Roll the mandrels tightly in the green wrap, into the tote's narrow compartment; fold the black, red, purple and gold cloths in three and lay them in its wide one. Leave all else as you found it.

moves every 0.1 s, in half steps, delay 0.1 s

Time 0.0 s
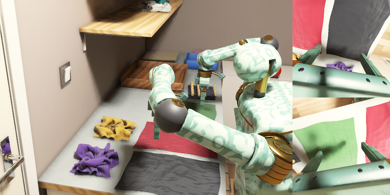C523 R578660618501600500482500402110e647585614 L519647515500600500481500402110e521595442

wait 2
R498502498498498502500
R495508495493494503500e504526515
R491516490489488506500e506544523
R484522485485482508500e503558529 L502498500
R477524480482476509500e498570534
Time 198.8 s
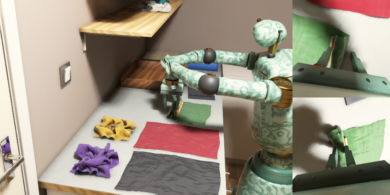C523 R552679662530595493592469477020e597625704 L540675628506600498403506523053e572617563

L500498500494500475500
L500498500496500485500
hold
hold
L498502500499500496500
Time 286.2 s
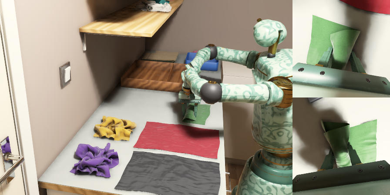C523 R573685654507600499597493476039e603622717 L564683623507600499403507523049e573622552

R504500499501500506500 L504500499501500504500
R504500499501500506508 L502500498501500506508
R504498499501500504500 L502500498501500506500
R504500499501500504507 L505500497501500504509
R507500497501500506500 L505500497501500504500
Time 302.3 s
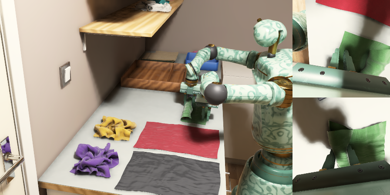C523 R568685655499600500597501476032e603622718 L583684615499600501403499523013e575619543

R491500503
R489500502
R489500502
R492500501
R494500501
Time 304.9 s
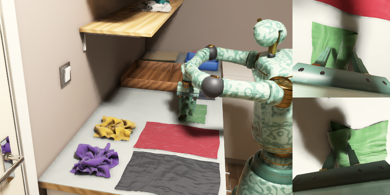C523 R564685656499600500597501476032e603623717 L559674623502600499403502524059e573615553

L489516502
L500520500
L502522500
L500524500
L500522500
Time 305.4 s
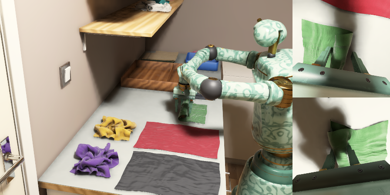C523 R564685656499600500597501476032e603623717 L556679624501600499403501524059e573619554

L500522500
L500520500
L500512500
hold
hold
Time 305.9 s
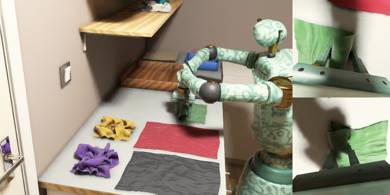C523 R564685656499600499597501476032e603623717 L555684624501600499403501523059e572622555

hold
L500500498500500500497
hold
L502500500500500500497
hold
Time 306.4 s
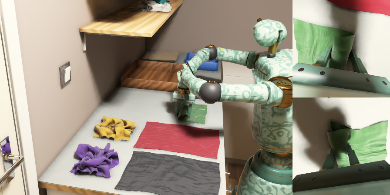C523 R564685656499600499597501476032e603623717 L555684624501600499403501523053e572622554

L500500500500500502497
hold
L500500500500500500497
hold
L500500500500500500497
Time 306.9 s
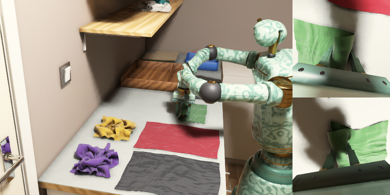C523 R564685656499600500597501476032e603623717 L555684624501600499403501524047e572622554

hold
L500500500500500500497
hold
L500500500502500500497
hold
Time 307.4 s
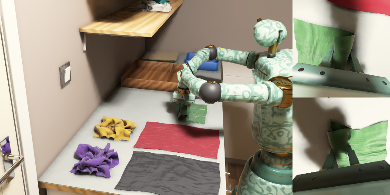C523 R564685656499600500597501476032e603623717 L555684624501600499403501524042e572622555

L500500500500500502497
hold
L500500500500500500497
hold
L500500500500500500497
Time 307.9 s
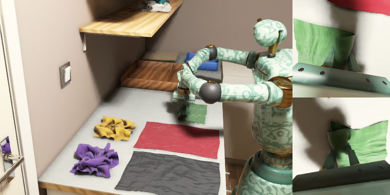C523 R564685656498600500597501476032e603623717 L555684624501600499403501524033e572622554

hold
L500500500500500500497
hold
R502500500 L502500500
hold
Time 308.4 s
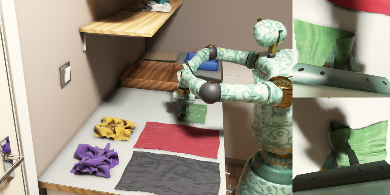C523 R564685656499600500597501476031e603623717 L555684624501600499403501524030e572622554

hold
hold
hold
hold
hold
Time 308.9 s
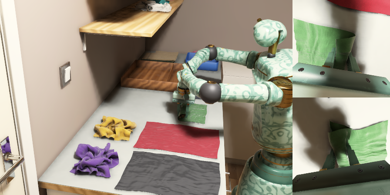C523 R564685656498600500597501476031e603623717 L555684624501600499403501524030e572622554

hold
hold
R502500500500500500508
R504498499500500500519
R506498499
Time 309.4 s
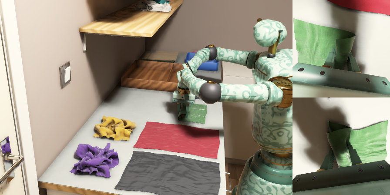C523 R564685656499600500597501476050e603623717 L555684624501600499403501524030e572622554

R504496499
R502486500
R502472500
R502466500
R500466500
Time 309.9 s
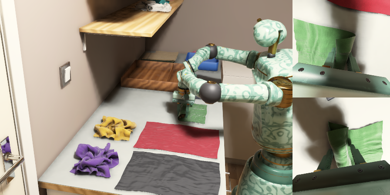C523 R565681656498600499597501476050e603621717 L555684624501600499403501524030e572622554

R500468500
R506470499500500500486
R529482499
R551496498502500498487
R561504498
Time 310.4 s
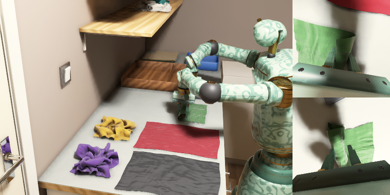C523 R568675656498600500597502476024e604615718 L555684624501600499403501524030e572622554

R563504498500498498486
R563502498
R561504500500500498500
R543514499
R524524500
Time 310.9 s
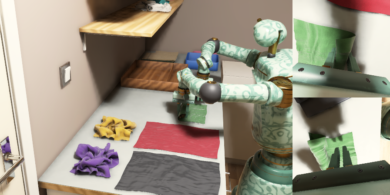C523 R583676656499600500597501477009e607613723 L555684624501600499403501524030e572622554

R514528500
R512528498
R512528498
R512526500
R508516501
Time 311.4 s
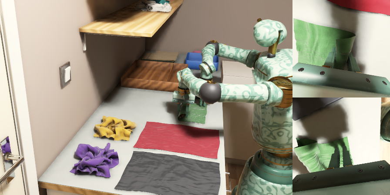C523 R588684655500600501597500476009e607617723 L555684624501600499403501524030e572622554

hold
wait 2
R502500500
R502502500
R502504500
R500504500
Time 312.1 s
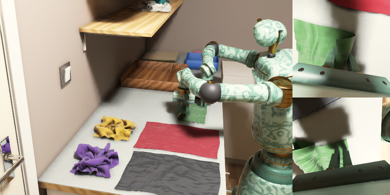C523 R589686656500600500597500477009e607619724 L555684624501600499403501524030e572622554

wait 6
L498498500
L496498501
L494498501
L494498501
L494498501
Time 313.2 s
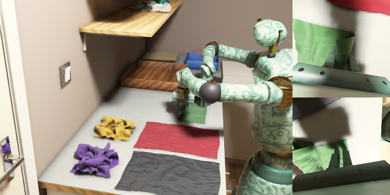C523 R589686656500600500597500477010e607619724 L555684625501600499403501524030e572622555

L494498501
L491500503500500502500
L491500503
L491498503
L492498501
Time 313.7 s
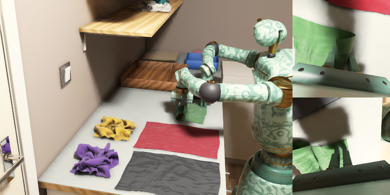C523 R589686656500600500597500477010e607619724 L553684625501600499403501524030e572623556

L492500501
L491500503
L491498503
L494498501
L496498501
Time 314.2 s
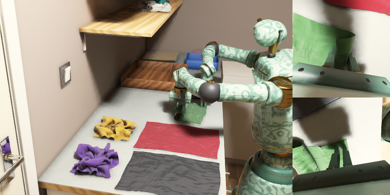C523 R589686656500600500597500477010e607619724 L550684626501600499403501524030e572623557

L496500501
hold
hold
hold
hold
hold
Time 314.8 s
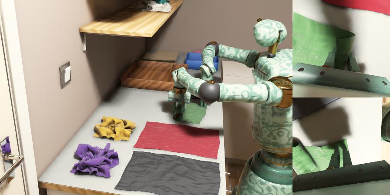C523 R589686656500600500597500477010e607619724 L550684626501600499403501524030e572623557

hold
hold
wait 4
L498498500
L496498501
L493498503
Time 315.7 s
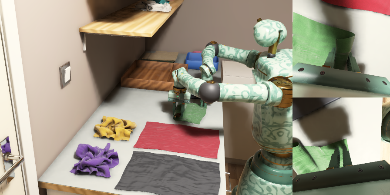C523 R589686656500600500597500477010e607619724 L549684626501600499403501524030e572623557

L493500503
L494500501
L492498501
L491498503
L493498503
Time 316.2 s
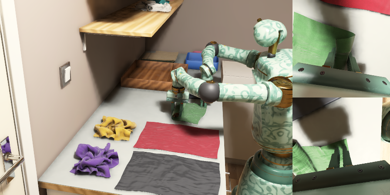C523 R589686656500600500597500477010e607619724 L548684626501600499403501524030e572623558

L494498501
hold
L498500500
hold
hold
hold
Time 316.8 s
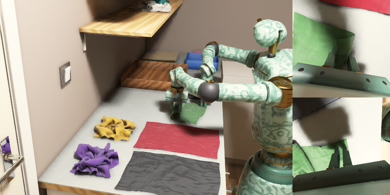C523 R589686656500600500597500477010e607619724 L546684627501600499403501524030e572624559

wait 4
R500498500
R498490500
R494480499500498500503 L500498500
R476474500500488500500
R455470501500478500503
R445470501500474500500
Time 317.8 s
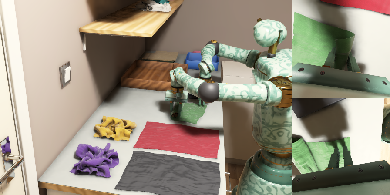C523 R587682656500600500598500480012e607617723 L546684627501600499403501524030e572624559

R443468499500472500500
R445468499500472502500
R445470499500472502500
R447482503500474500500
R449494504502476500503
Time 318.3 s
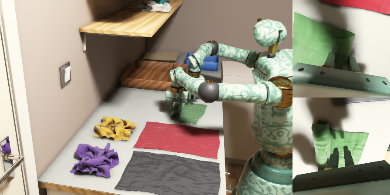C523 R570674656500600500600500508016e605616719 L546684627501600499403501524030e572624559

R449500504502476502500
R451500502500476502500
R451500504500474500500
R455500503500476500500
R469504501500486502500
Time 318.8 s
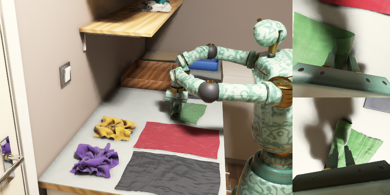C523 R556674657501600500595499531019e601620713 L546684627501600499403501524030e572624559

R486508500
R494510501
R496510501
R498506500
hold
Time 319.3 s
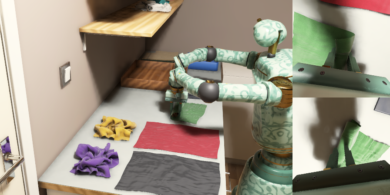C523 R552676657500600500594500535019e600623711 L546684627501600499403501524030e572624559

hold
hold
R502500500
hold
hold
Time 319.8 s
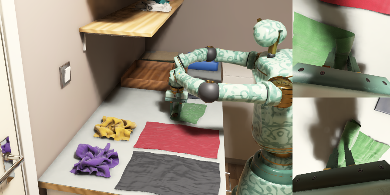C523 R552676657500600500594500535019e600623711 L546684627501600499403501524030e572624559

R500500500
hold
R502502500
hold
hold
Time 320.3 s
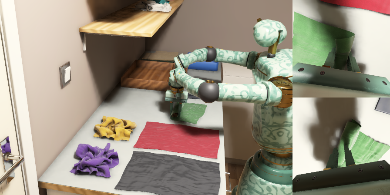C523 R552677657500600500594500535019e600623711 L546684627501600499403501524030e572624559

R500500500
hold
hold
R502500498
hold
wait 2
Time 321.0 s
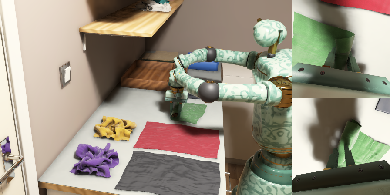C523 R552677657500600500594500535019e600624711 L546684627501600499403501524030e572624559

hold
hold
R502500500
R502502500
hold
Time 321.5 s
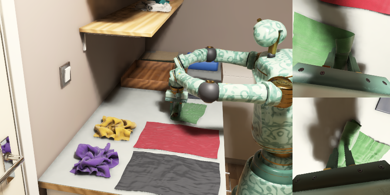C523 R552677657500600500594500535019e600624711 L546684627501600499403501524030e572624559

R500502500
hold
hold
R502500500
hold
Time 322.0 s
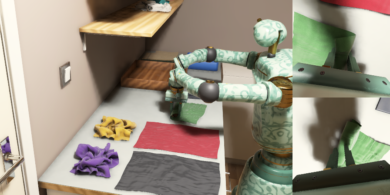C523 R552678657500600500594500535019e600624711 L546684627501600499403501524030e572624559

hold
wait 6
L502498500
L504498499500500500505
L504498499
L504498499500500500503
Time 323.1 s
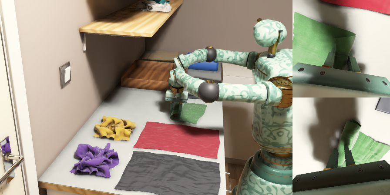C523 R552678657500600500594500535019e600624711 L546684627501600499403501524035e572624559

L504498499
L504498499500500500504
L504498499
L504498499500500500503
L504500499
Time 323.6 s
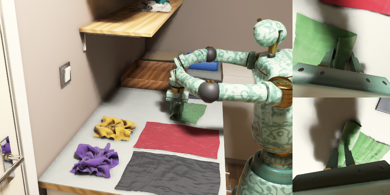C523 R552678657500600500594500535019e600624711 L547684626501600499403501524042e572623558

R500500500 L504500501500500500503
L504498501
R502500500 L506498499500500500504
hold
L504498499500500500503
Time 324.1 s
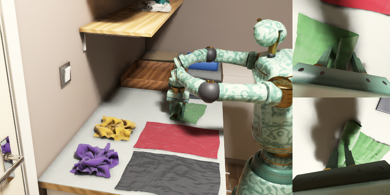C523 R552678657500600500594500535019e600624711 L548684626501600499403501524052e572623558

L504498501
L504498499
hold
hold
hold
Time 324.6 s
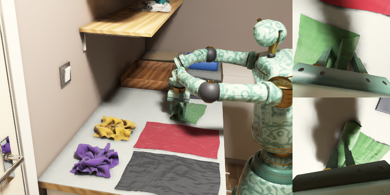C523 R552678657500600500594500535019e600624711 L549684626501600499403501524055e572623557

R502500498
R504500499
R508500499
R509500497
R509500497
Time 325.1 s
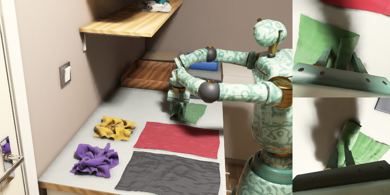C523 R553678657500600500594500535019e600624711 L549684626501600499403501524055e572623557

R509500497 L502500500
R506502499
R506500499
R509500497
R509502497
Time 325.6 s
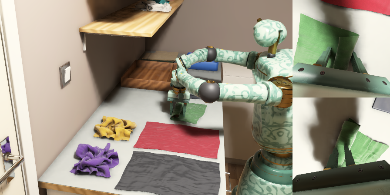C523 R555678656500600500594500534019e601624712 L549684626501600499403501524055e572623558

R509500497
R506500499
R506500499
R509500497
R509500497
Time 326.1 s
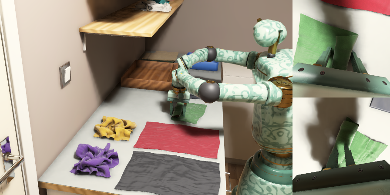C523 R557678656500600500594500534019e601624713 L549684626501600499403501524055e572623558

R507500497500500500497
R506500499500500500496
hold
R502498500500500500503
hold
